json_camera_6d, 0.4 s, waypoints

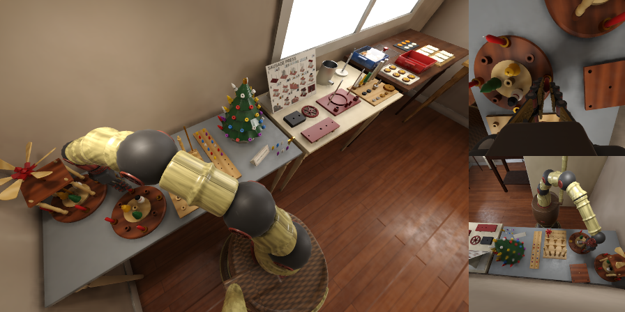R -514 139 798, 0 54 84, -53 -71 46, 12. Base. Camera 1589, 1 -54 -84
{"arm": {"position": [-0.514, 0.139, 0.798], "rotation": [-0.848, 0.447, -0.285, -0.530, -0.712, 0.461], "gripper": 0.012}, "base": [0.000, 0.000, 0.000]}

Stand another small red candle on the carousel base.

{"arm": {"position": [-0.513, 0.143, 0.805], "rotation": [-0.848, 0.447, -0.285, -0.530, -0.711, 0.461], "gripper": 0.000}, "base": [0.000, 0.000, 0.000]}
